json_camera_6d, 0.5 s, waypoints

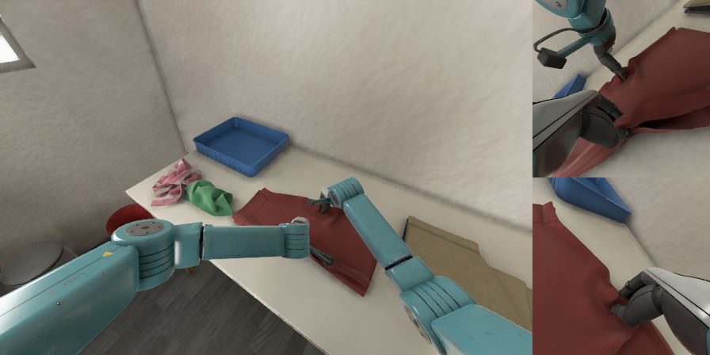R 210 120 732, -1 76 65, 16 -64 75, 0, tips 16 43 122, 22 57 125, 4 59 124. L 103 206 636, 1 72 70, -26 67 -69, 1, tips 16 -41 123, 21 -57 124, 5 -57 124. Base. Head 0 42. Camera 600, 0 -74 -67
{"right": {"position": [0.210, 0.120, 0.732], "rotation": [-0.988, -0.106, 0.116, 0.157, -0.638, 0.754], "gripper": 0.000, "thumb": [0.016, 0.043, 0.122], "index": [0.022, 0.057, 0.125], "middle": [0.004, 0.059, 0.124]}, "left": {"position": [0.103, 0.206, 0.636], "rotation": [0.965, 0.175, -0.195, -0.262, 0.673, -0.692], "gripper": 0.001, "thumb": [0.016, -0.041, 0.123], "index": [0.021, -0.057, 0.124], "middle": [0.005, -0.057, 0.124]}, "base": [0.000, 0.000, 0.000], "head": [0.000, 0.734]}

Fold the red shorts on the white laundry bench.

{"right": {"position": [0.212, 0.092, 0.711], "rotation": [-0.990, -0.095, 0.105, 0.142, -0.643, 0.753], "gripper": 0.000, "thumb": [0.020, 0.073, 0.105], "index": [0.019, 0.032, 0.113], "middle": [0.005, 0.050, 0.120]}, "left": {"position": [0.102, 0.182, 0.611], "rotation": [0.965, 0.173, -0.195, -0.260, 0.669, -0.696], "gripper": 0.000, "thumb": [0.020, -0.074, 0.105], "index": [0.020, -0.035, 0.114], "middle": [0.005, -0.047, 0.119]}, "base": [0.000, 0.000, 0.000], "head": [0.000, 0.735]}
